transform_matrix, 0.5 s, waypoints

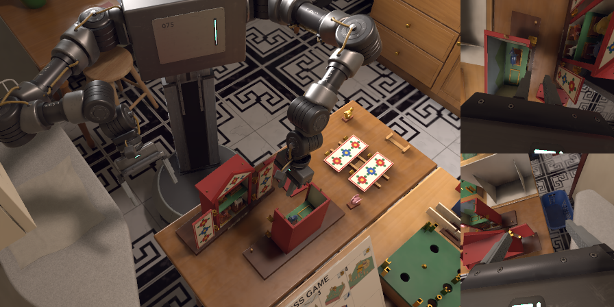R 542 -207 341, 67 24 -71, 34 -94 0, 110. L 577 168 234, 7 -17 -98, -93 -36 0, 25. Base. Camera 1151 -151 1314, -56 15 -82, 27 96 -1
right matrix: 0.664 0.342 0.665 0.542 0.240 -0.940 0.243 -0.207 0.708 -0.001 -0.706 0.341; gripper: 0.110
left matrix: 0.354 -0.933 0.067 0.577 -0.917 -0.360 -0.172 0.168 0.185 -0.001 -0.983 0.234; gripper: 0.025
base: 0.000 0.000 0.000

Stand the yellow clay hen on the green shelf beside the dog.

right matrix: 0.664 0.342 0.665 0.542 0.241 -0.940 0.242 -0.205 0.708 0.000 -0.707 0.341
left matrix: 0.367 -0.928 0.066 0.442 -0.928 -0.370 -0.046 0.298 0.067 -0.044 -0.997 0.168
